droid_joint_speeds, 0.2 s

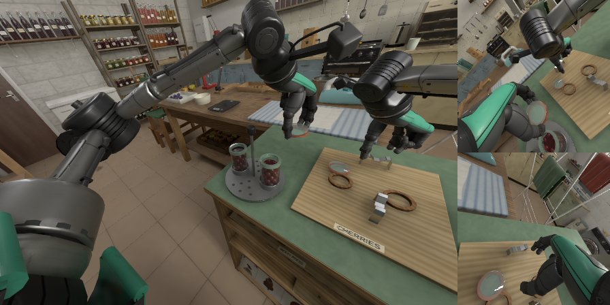R joints 122 13 -105 71 -107 95 -77, 655 -76 101, 0 -1 -100, 67 -74 1, 70, tips 15 4 124, 24 89 125, 6 89 125, -10 40 66, -21 39 60. L joints 116 50 -77 111 79 -81 45, 542 113 196, 0 0 -100, -95 30 0, 49, tips 15 -14 125, 24 -78 126, 6 -79 125, -10 -42 56, -22 -42 51. Torso joints 148. Base. Camera 191 51 381, 64 50 -58, 53 -84 -14

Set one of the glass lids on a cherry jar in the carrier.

[-0.18, -0.53, -0.01, -0.44, -0.01, -0.02, 0.12, 0.27, 0.000, 0.000, 0.000, 0.000, 0.000, 0.000, 0.000, 0.000, 0.000, 0.000, 0.000, 0.000, 0.000, 0.000, 0.000, 0.15, 0.55, 0.12, 0.03, 0.44, -0.07, -0.59, 0.64, 0.000, 0.000, 0.000, 0.000, 0.000, 0.000, 0.000, 0.000, 0.000, 0.000, 0.000, 0.000, 0.000, 0.000, 0.000, 0.002, 0.000, 0.000, 0.00]
